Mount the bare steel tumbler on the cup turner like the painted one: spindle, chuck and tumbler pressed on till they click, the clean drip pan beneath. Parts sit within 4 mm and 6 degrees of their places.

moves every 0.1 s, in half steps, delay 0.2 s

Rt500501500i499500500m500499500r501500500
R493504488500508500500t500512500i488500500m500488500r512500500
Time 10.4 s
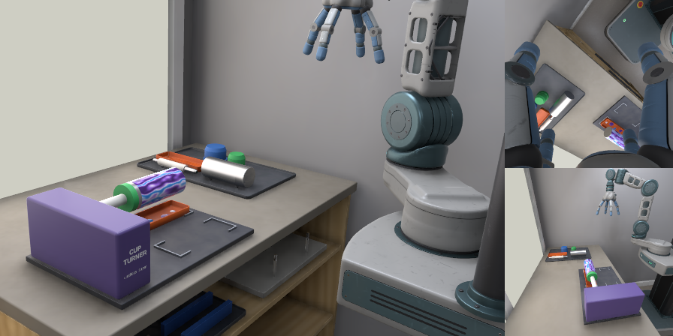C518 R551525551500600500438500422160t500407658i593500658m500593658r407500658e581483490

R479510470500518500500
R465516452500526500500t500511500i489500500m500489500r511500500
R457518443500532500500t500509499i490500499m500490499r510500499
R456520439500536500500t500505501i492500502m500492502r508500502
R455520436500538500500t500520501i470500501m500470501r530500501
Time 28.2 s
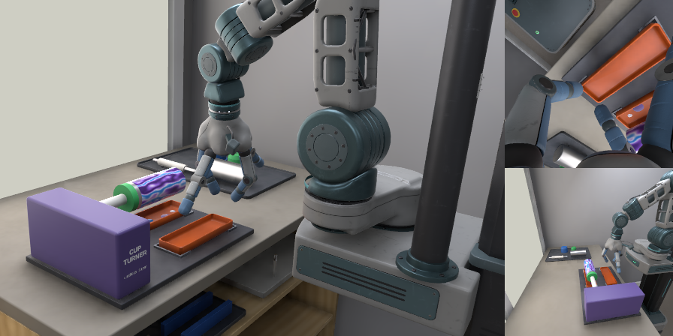C518 R490591492505599513416497555030t500476657i624500638m500525658r376500638e531484446

Rt500490504i496500504m500510503r504500503
Rt500468507i486500511m500532506r513500510
Rt500448504i476500516m500555503r523500516
Rt500446497i473500516m500559497r526500515
Rt500460494m500543494r520500511
hold
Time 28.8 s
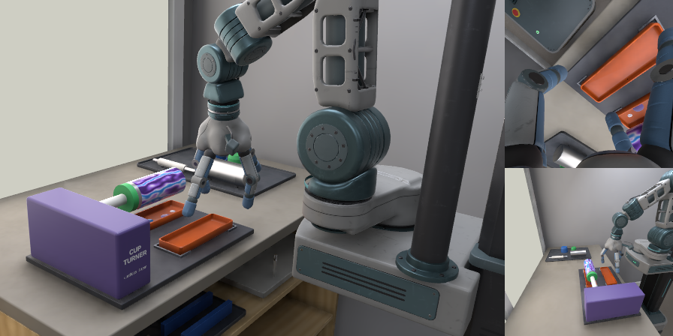C518 R490591492505599513417497555105t500437664i609500650m500561664r391500650e531484446

Rt500492497
Rt500498499
R499496502t500505499i493500500m500495499r507500500
R497472512498496499500t500512500i487500501m500489500r512500500
R491448527498490499500t500512500i488500500m500489500r512500500
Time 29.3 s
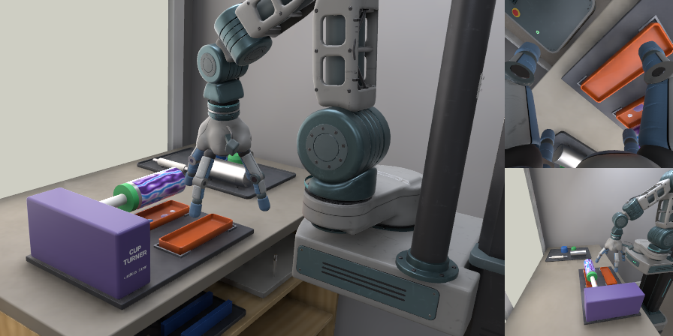C518 R490591492505599513417497555160t500407658i594500657m500593658r406500658e531484446

R479442555498484499500t500511500i488500500m500489500r511500500
R471448577496482499500t500511500i489500500m500490500r511500500
R465462592496482499500t500511500i489500500m500490500r511500500
R464474596496482501500t500511500i489500500m500490500r511500500
R464482598498482501500t500511500i489500500m500490500r511500500
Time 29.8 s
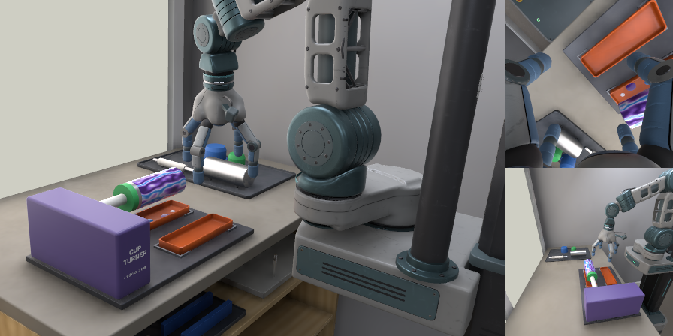C518 R485579505504599511411499545132t500425658i576500658m500577658r424500658e529484449

R463488600498482499500t500511500i489500500m500490500r511500500
R463494600498482499500t500511500i489500500m500490500r511500500
R463498600498482501500t500512500i489500500m500490500r511500500
R463500600498480501500t500512500i489500500m500490500r511500500
R464504598498480501500t500512500i488500500m500489500r512500500
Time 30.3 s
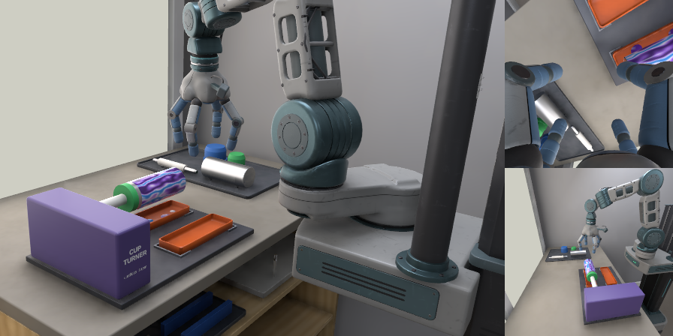C518 R475575531503600508404500529101t500442658i560500658m500563658r439500658e516486469

R464508598498482501500t500512500i488500500m500488500r512500500
R463510600498482501500t500506500i488500500m500488500r512500500
R463514600498482501500t500505499i494500499m500488499r506500499
R464516598498482501500i495500499m500493499r506500499
R464520596498482501500t500503499i497500499e468552591
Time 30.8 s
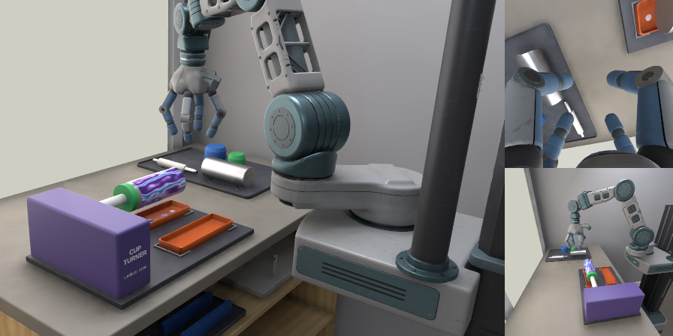C518 R465577557502600505401501511069t500458658i544500658m500547658r456500658e504493494

R464524596498482501500t500507498i489500497m500491497r511500497
R464528596498482501500t500503500i495500499m500494499r505500499
R464534596498482501500t500507499i488500497m500486497r512500497
R465542592498482501500t500496502i504500502m500503502r495500502
R468550583499482504500m500505502
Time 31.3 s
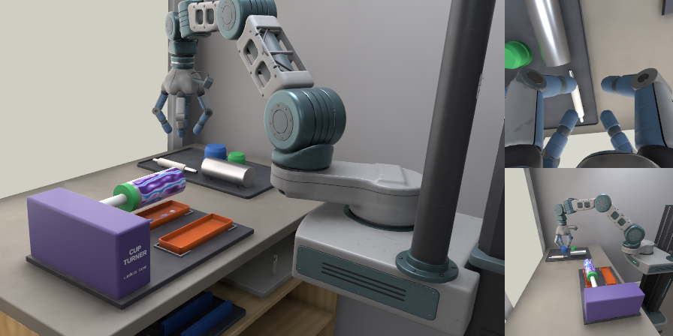C518 R456583583501600502400501495053t500464656i536500656m500536656r465500656e496507520

R476554560499484504500t500494501m500508502r492500502
R486550538499488502500i504500501
R492532516
hold
hold
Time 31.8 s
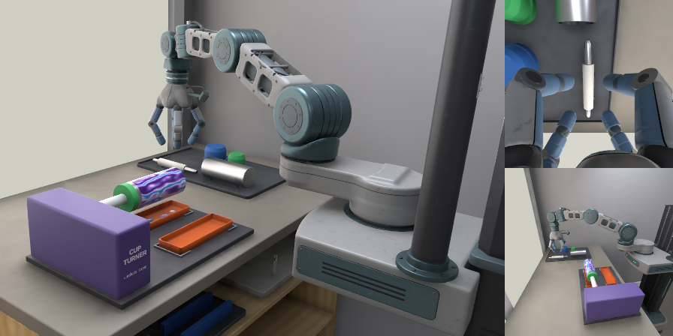C518 R450596599501600499402501481060t500460657i539500658m500540658r460500657e492526541

hold
hold
hold
R501532498t500505500i495500500m500495500r505500500
R501562498
R501570498t500505500i495500500m500495500r505500500
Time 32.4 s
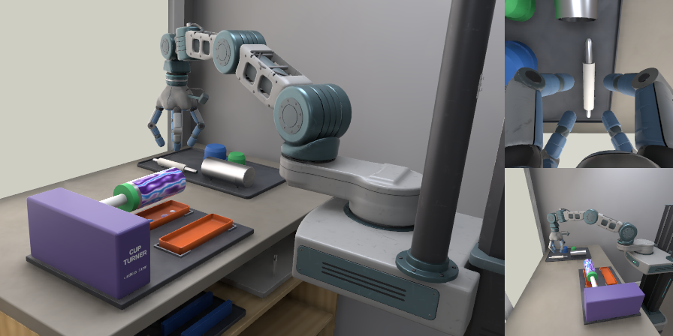C518 R450596600500600500402500481061t500460657i540500658m500540658r460500657e492527542

R502558501t500505500i495500500m500495500r505500500
R502540501t500505500i495500500m500495500r505500500e496518501
R500526500t500505500i495500500m500495500r505500500e497516497
R498510499t500505500i495500500m500495500r505500500
Rt500505500i495500500m500495500r505500500
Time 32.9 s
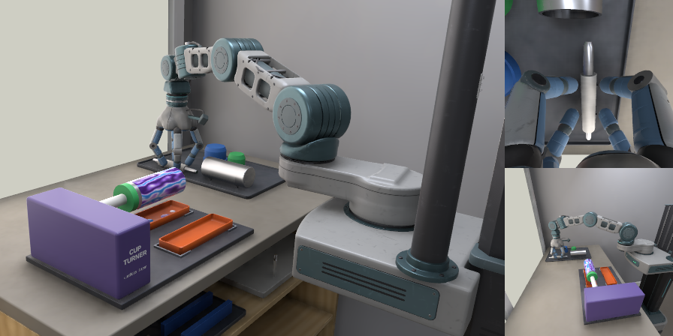C518 R450611599500600500402500481046t500467657i533500658m500533658r467500657e491532542

Rt500505500i495500500m500495500r505500500
R500500500t500505500i495500500m500495500r505500500
Rt500499500i499500500m500495500r505500500
Rt500507497i489500495m500489495r510500496
Rt500521489i468500482m500469482r530500483
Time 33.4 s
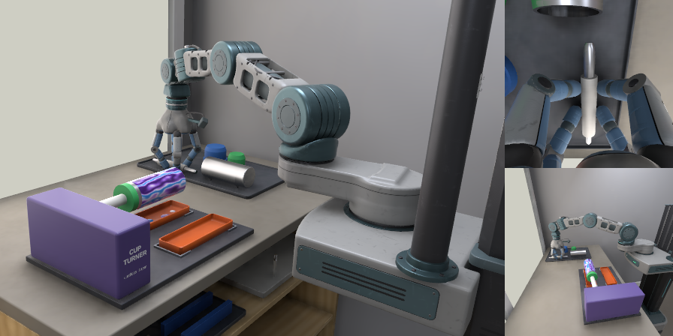C518 R450612599500600500402500481034t500474658i527500658m500527658r473500658e491533542

Rt500533479i453500465m500454465r545500465
R501494498t500534477i452500461m500452460r548500460
R502468494499498502500t500533478m500453461r547500462
R504440486499496502500t500532479
R509420467500484500500r546500463
R510416447500472500500
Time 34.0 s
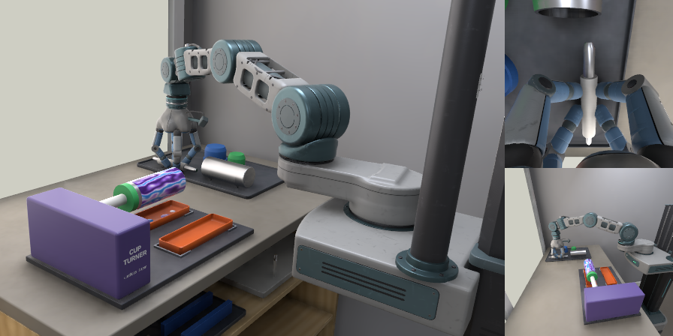C518 R450610599500600500402500480027t500477655i523500656m500523656r477500656e491531541

R514422429500468500500
R519432420501466498500
R519442412499466498500
R519450406499466498500
R520458402499466498500e520446410
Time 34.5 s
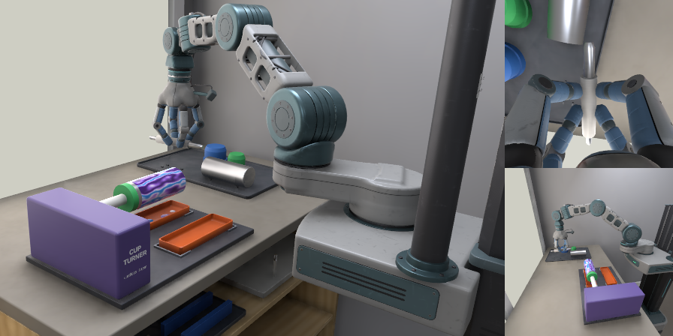C518 R453590584499600500409499459027t500477655i523500656m500523656r477500656e495511526

R520464400500466500500e522452409
R521470398498466499500
R521474398499466498500
R521480398499466498500
R517484395501464498500
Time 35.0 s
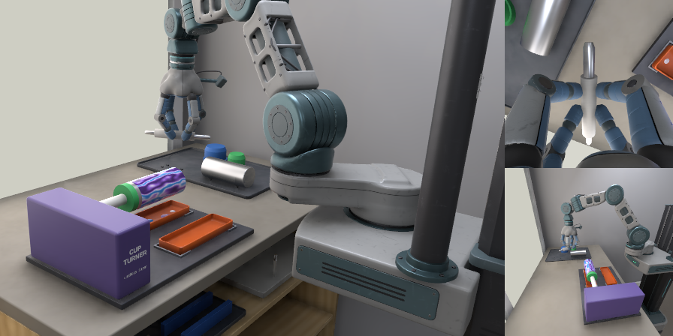C518 R458579558499600500426499433027t500477655i523500656m500523656r477500656e501496502

R517488395501464498500
R517490395498466499500
R517494395498468499500
R517498395499466498500
R515502394501466498500
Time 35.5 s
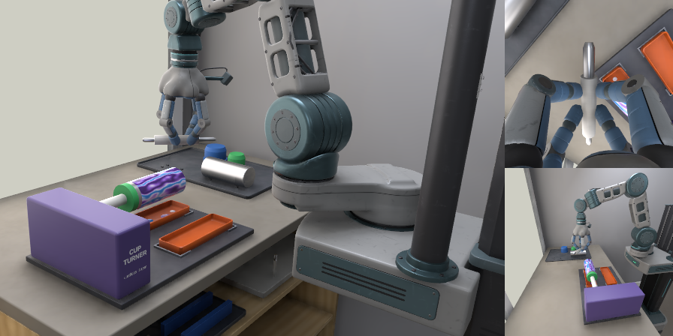C518 R463575531499600500451500413027t500477655i523500656m500523656r477500656e510487480

R513506396498466499500
R513512396498466499500
R511516397498466499500
R509522397500466500500
R506530398500468500500
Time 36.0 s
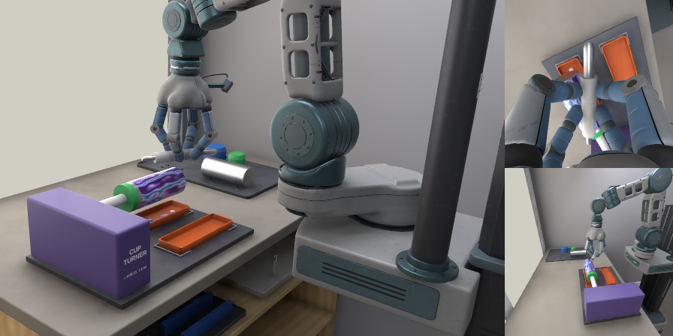C518 R467576503499600500481500402027t500477655i523500656m500523656r477500656e520484461

R501542403500468500500e508502463
R495550410498468499500
R492552430498474499500
R490548452500484500500
R491534473500492500500
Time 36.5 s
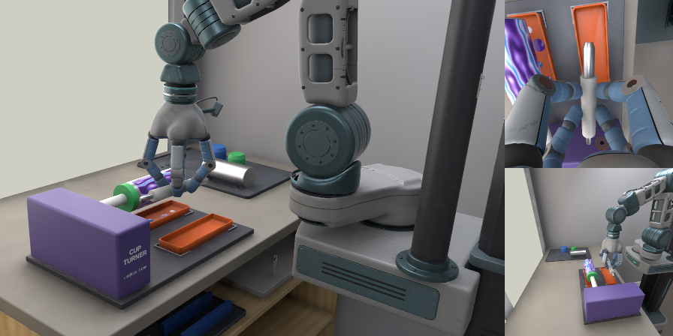C518 R468586476500600500511500401027t500477655i523500656m500523656r477500656e524484450

R495516486t500531480
hold
hold
hold
hold
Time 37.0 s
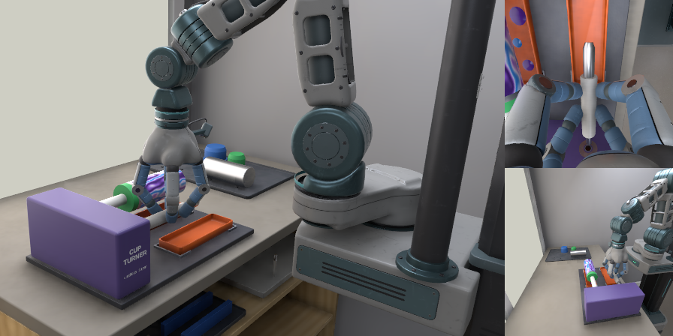C518 R466593469500600500519500402027t500477655i523500656m500523656r477500656e520485450

R493500494
R488502484
R485502479502498501500
R487500480
R485500477500500500500
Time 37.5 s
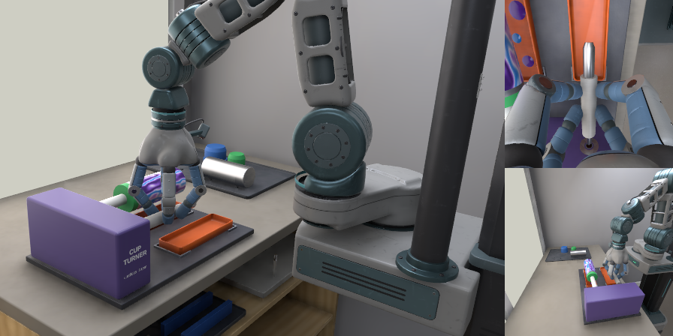C518 R464594467500600500519500402027t500477655i523500656m500523656r477500656e520485450

R482500475
R482500473
R484498475
R487498480
R485498477
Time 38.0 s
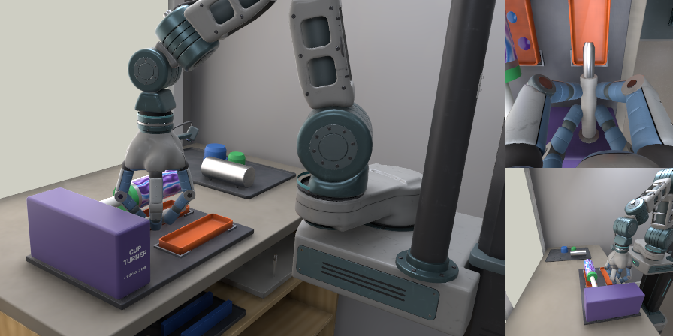C518 R460594461500600501519501402027t500477655i523500656m500523656r477500656e517485448

R485498479
R487498480t500532479
hold
R488498484
R489498487
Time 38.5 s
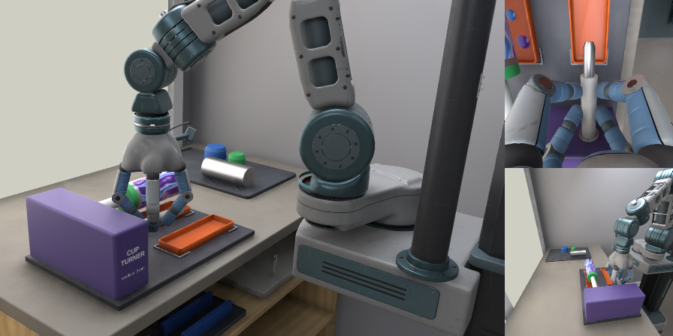C518 R460594459501600501518501402026t500477655i523500656m500523656r477500656e516486448

R495498495
R501498504
R503498505
R503498505
hold
R503498505
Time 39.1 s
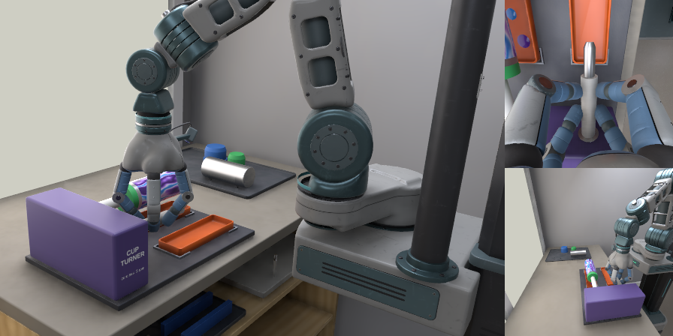C518 R460594459500600500519500402026t500477655i523500656m500523656r477500656e517486448

Rt500525486i462500474m500462474r538500474
R501498502t500509496i486500493m500486493r514500493
R499498502t500499500i501500500m500501500r499500500
R499498502t500497500i503500500m500503500r497500500
R501494504t500495500i505500500m500504500r495500500
R509476521500500500500t500481501i518500500m500519500r482500500
R515458543499506502500t500476501i525500500m500525500r476500500
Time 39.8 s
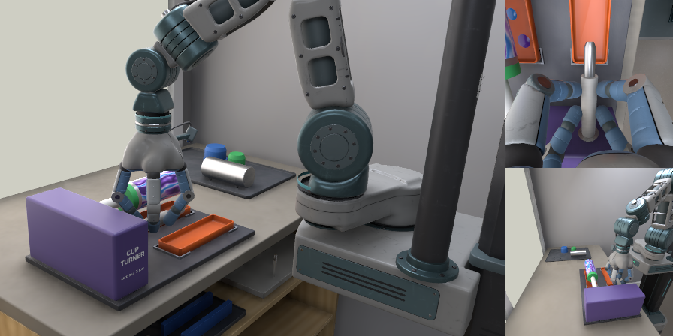C518 R460593460500600500519500402032t500474656i527500657m500526657r474500657e517486448

R523454570499516504500t500483501i520500500m500520500r482500501
R528462588498526506500i509500500m500509500r491500500
R530472599498532508500i501500500m500501500
R529480601498534508500
R529486603498532506500
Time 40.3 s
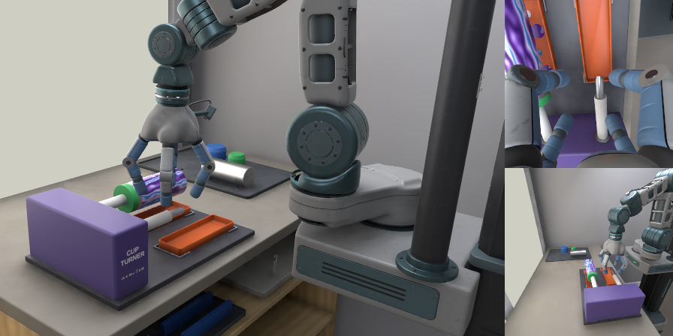C518 R465584476496600500505500400077t500453657i549500657m500549657r452500657e525484450

R528490605498532506500
R526494604500534508500
R526496604500534508500
R526498604500532508500
R526500604498532508500
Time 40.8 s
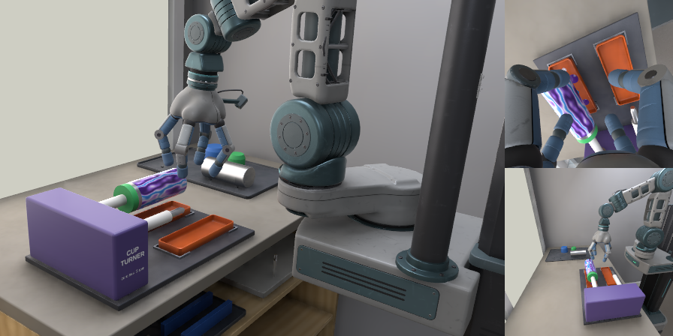C518 R472581503489599500474497403076t500453657i548500657m500548657r452500657e526483457

R528502605498534508500
R526502604500534508500e481506557
R526504604500534508500
R525506602500532508500
R526508604500532508500
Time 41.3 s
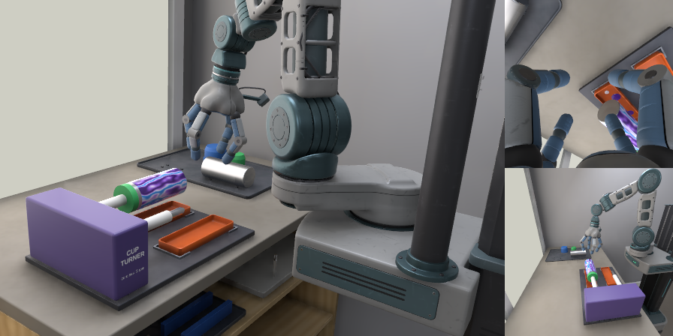C518 R479581531482598503447493416076t500453657i548500657m500548657r452500657e521484471

R526508604498534508500
R524508604498534508500
R524510604500532508500
R524512604500532508500
R525514602500534508500
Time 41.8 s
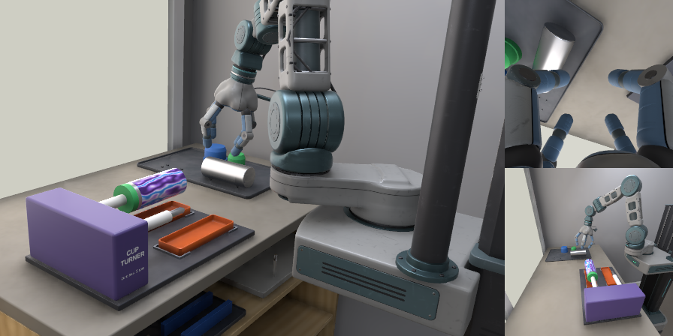C518 R486583559477597508424487436076t500453657i548500657m500548657r452500657e520486492

R523516601500534508500
R523518601500532508500
R523520601500532508500
R522524599500532508500
R516526581500528508500e509536560
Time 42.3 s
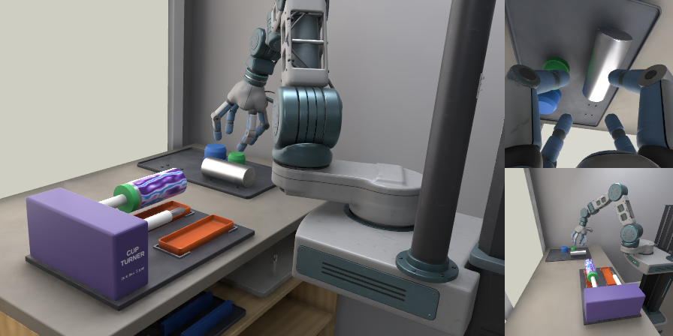C518 R492587587473595514410480462076t500453657i548500657m500548657r452500657e522492513

R509526558500522506500
R503516530
R501506511502504501500
hold
hold
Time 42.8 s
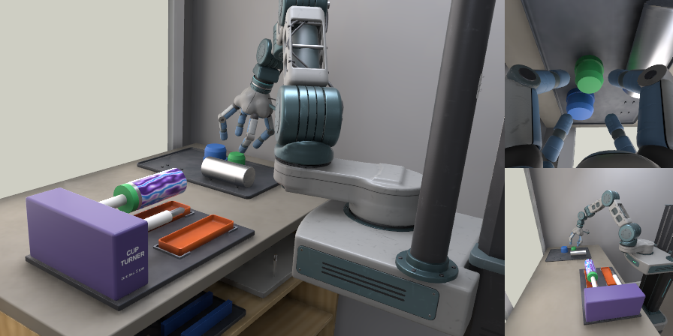C518 R495593603472594518405476480076t500453657i548500657m500548657r452500657e524499528

hold
hold
R496530499t500504500i496500500m500496500r504500500
R492558500
R489566503t500504500i496500500m500496500
R491554504t500504500i496500500m500496500r504500500
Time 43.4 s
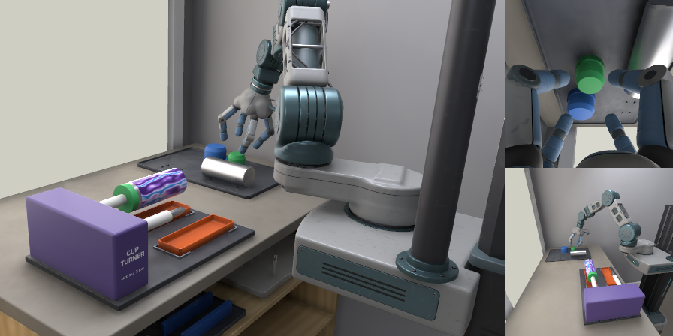C518 R495595603472594519405476480075t500453657i547500657m500547657r453500657e524500529

R495538503t500504500i496500500m500496500r504500500
R498524501t500504500i496500500m500496500
R500510500t500504500i496500500m500496500r504500500
Rt500504500i496500500m500496500r504500500
R500500500t500504500i496500500m500496500
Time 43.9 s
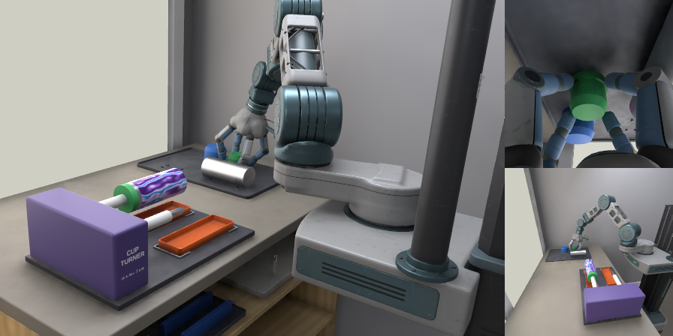C518 R493608604472594519405476480062t500460657i541500657m500541657r459500657e522505534

Rt500504500i496500500m500496500r504500500
Rt500504500i496500500m500496500
Rt500504500i496500500m500496500r504500500
Rt500499500i501500500m500501500
Rr504500500
Rt500507498i490500497m500489497r510500497
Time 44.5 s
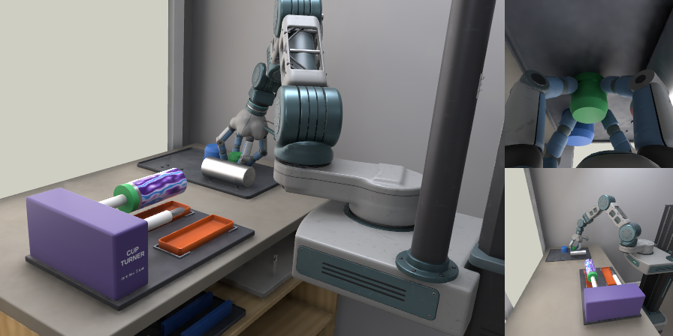C518 R493608604472594519405476480050t500466657i534500657m500536657r465500657e522506534

Rt500522491i467500485m500467485r530500486
Rt500534482i451500469m500451469r545500470
Rt500535479i449500464m500450464r548500465
Rt500534480m500450465r547500466
Rm500451465r546500467
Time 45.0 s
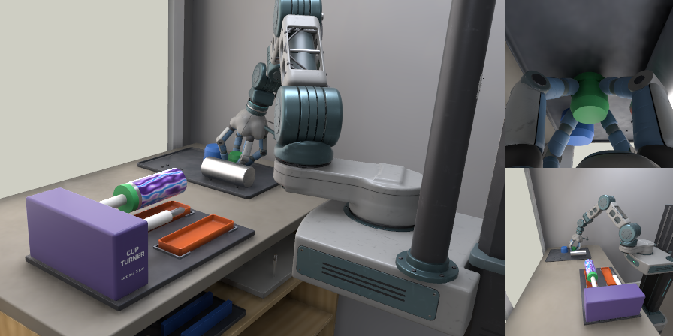C518 R493608604472594519405476480044t500469656i532500657m500532656r469500656e522506534

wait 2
R502470492
R505438481496504501500
R504424460482514497500
R503430443469522494500
R500444430460526494500
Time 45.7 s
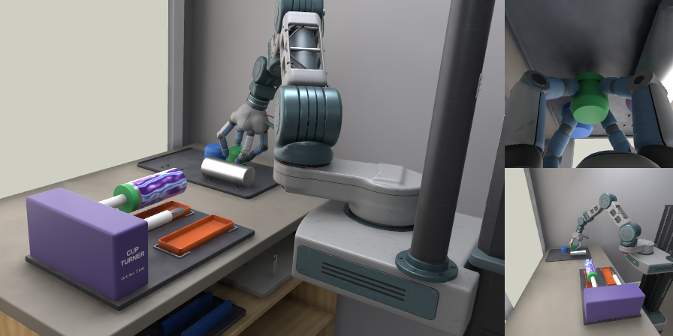C518 R493602602472594518405476481044t500469656i532500657m500532656r470500655e523502530

R499454419458528493500
R496466412458528493500
R495476408456528493500
R494486405456528493500
R494492405458528493500
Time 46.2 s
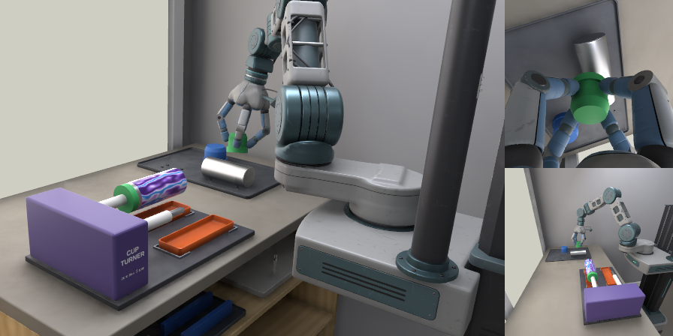C518 R494588582479597493403480512044t500469656i532500657m500532656r470500655e522495524

R494496405458528493500
R494498405456528493500
R492504405456528493500
R490506404458528493500
R490508404458528493500
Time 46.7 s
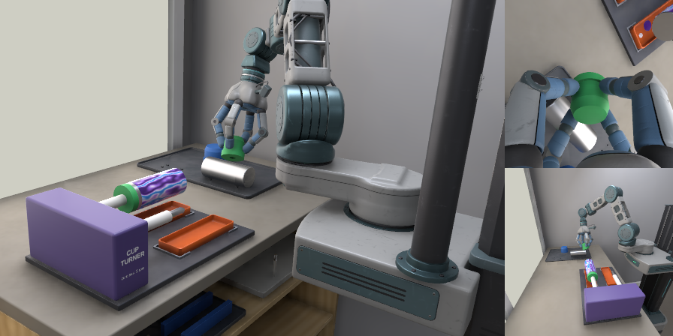C518 R492585556479591463409496541044t500469656i532500657m500532656r470500655e524494523

R490510404458528495500
R490512404458528495500
R490514404458528493500
R488516404458528493500
R486516405458528493500
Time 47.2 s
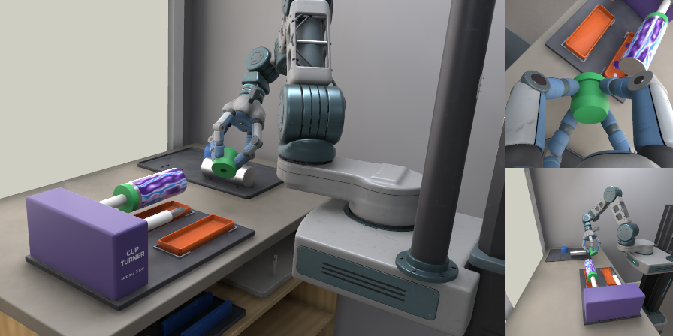C518 R489587531472574439423520561044t500469656i532500657m500532656r470500655e526494525

R485518407458528493500e507522514
R485520407458528493500
R481520406460528494500
R480518410463526492500e506540516
R479518422470520494500e505540495
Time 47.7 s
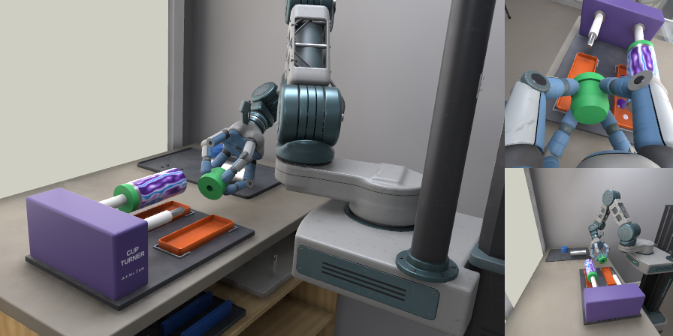C518 R484591505458550425442549565044t500469656i532500657m500532656r470500655e527499529

R478516436480514497500
R484510460490508497500e494522482
R492504483
Rt500533481i450500463r546500468
R500500500
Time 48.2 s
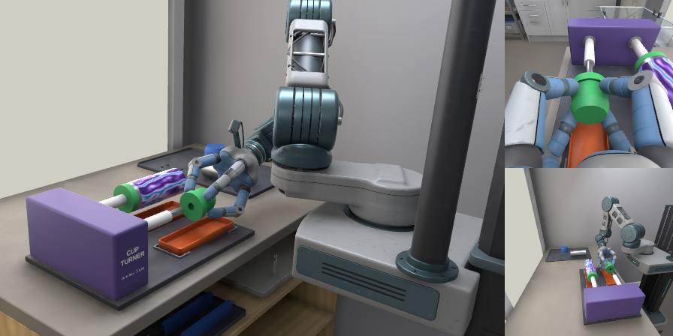C518 R479595487446534423455566560044t500469656i532500657m500532656r470500655e528508530

hold
hold
R494500490495502505500
R489500480490504508500
R485500477490504506500e499522498
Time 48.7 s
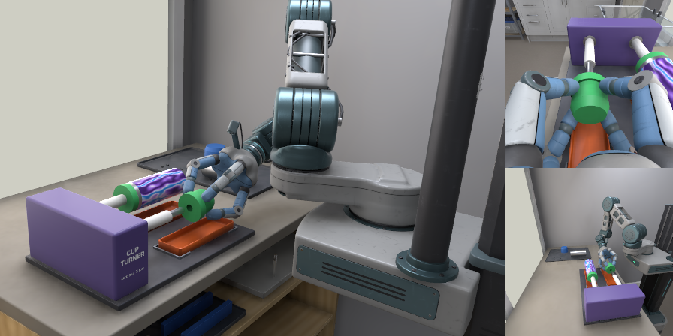C518 R478595486446534423455566560044t500469656i532500656m500532656r470500656e528508528

R483500477e492510481
R482500473
R479500470
R478500467
R480498468
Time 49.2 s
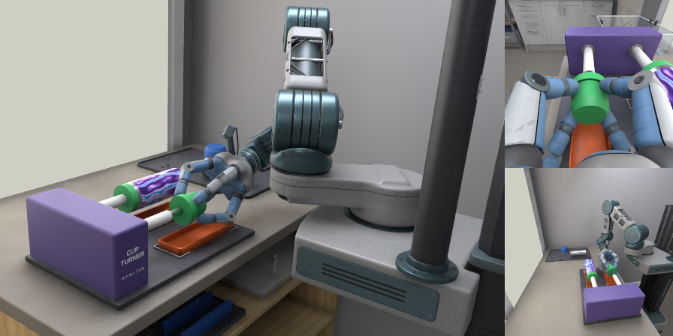C518 R474595480443528422454568558044t500469656i532500656m500532656r470500656e526513528

R484498475
R490500485
R493498488500500500500
R493498488
hold
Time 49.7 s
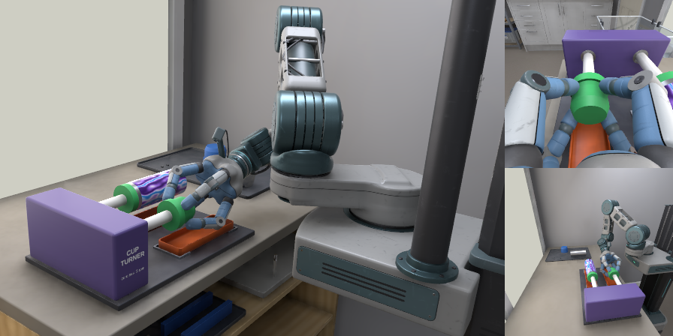C518 R470595474443528423455568558043t500469656i532500656m500532656r470500656e522513526

hold
R499498496
R503498503e503502497
Re503500497
R503498503
hold
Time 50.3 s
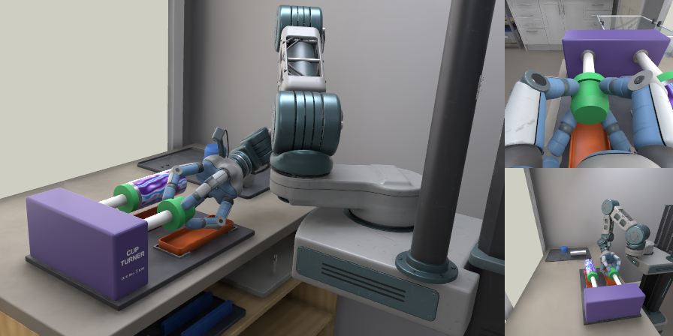C518 R470595474444528422455568558043t500469656i532500656m500532656r470500656e522513525

hold
R500498500t500525488i459500475m499460476r537500479
Rt500509497i485500494m500485494r513500495
R501498498t500499500i501500500m500501500r499500500
R502498501t500497500i503500500m500503500r497500500
R508496510t500495500i505500500m500504500r496500500
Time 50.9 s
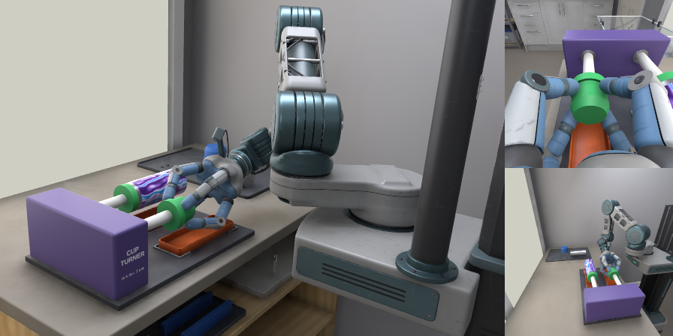C518 R470595474444528422455568558044t500469656i532500656m500533656r469500656e522513525

R516492525t500481501i518500500m500517500r482500501
R524474542503500497500t500471501i529500500m500532499r466500500
R528454551508500494500i525500500m500528500r470500500
R530442566520500489500t500486500i515500500m500516500r483500500e518438422
R532442581527498482500m500503500r496500500
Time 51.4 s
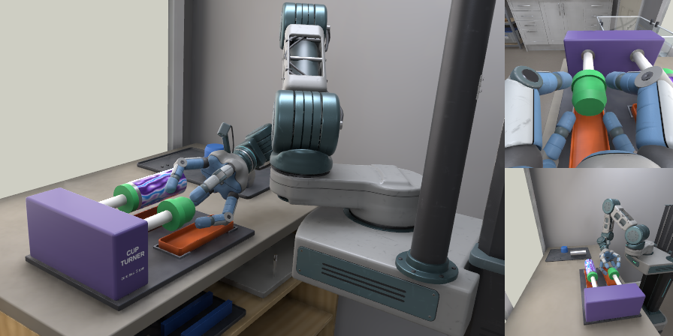C518 R473593479444529423455568558078t500451657i548500657m500549657r453500657e525510525

R530448591530498479500
R524460604530500479500
R521472609530500479500
R517482608533498478500
R514492611533498478500
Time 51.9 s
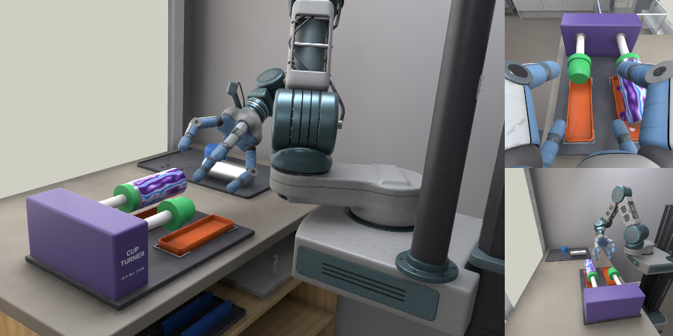C518 R481580501451555433465559573107t500437657i563500657m500564657r436500657e527494509

R512498611532500480500
R508504610532500480500
R506510609533500478500
R504518611533500478500
R503522608533500478500
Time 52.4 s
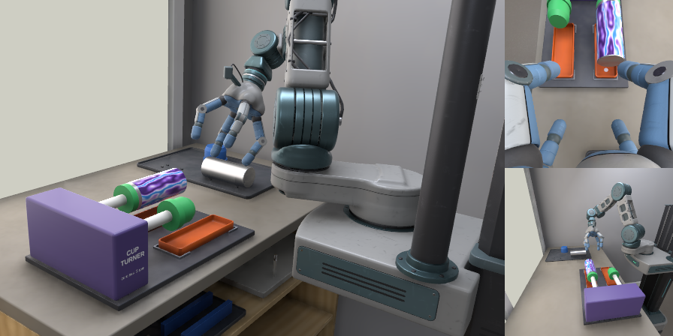C518 R486578531466581452474541587107t500437657i563500657m500564657r436500657e525491510

R501528606533500478500
R499532605535498478500
R500540603535498476500e458532503
R499546597535498476500e453538504
R497548576530500479500
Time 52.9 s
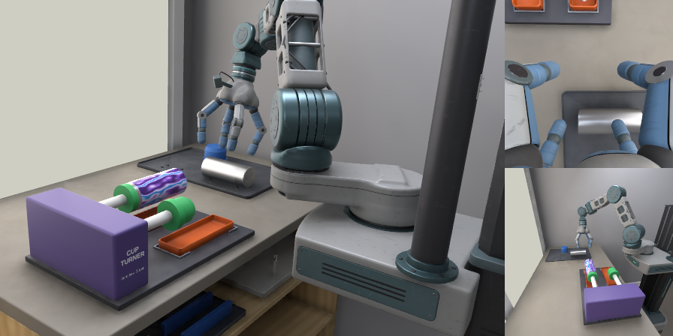C518 R487585560484596477480520596107t500437657i563500657m500564657r436500657e518495514

R498544553525500484500
R501530529515500490500
hold
hold
hold
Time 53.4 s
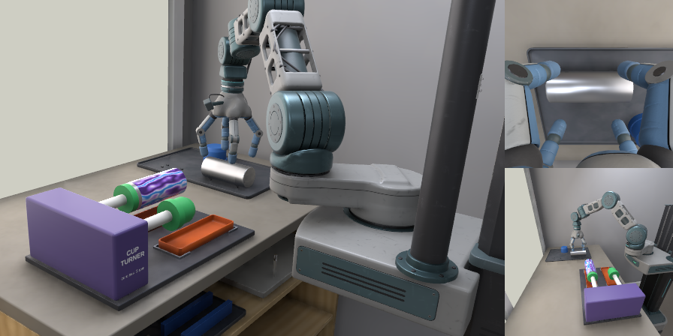C518 R488596579499600498481502598107t500437657i563500657m500564657r436500657e509503516

hold
R500526500t500505500i495500500m500494500r506500500
R499550502502500501500
R499558502t500505500i495500500
R500548500t500505500i495500500m500495500r505500500
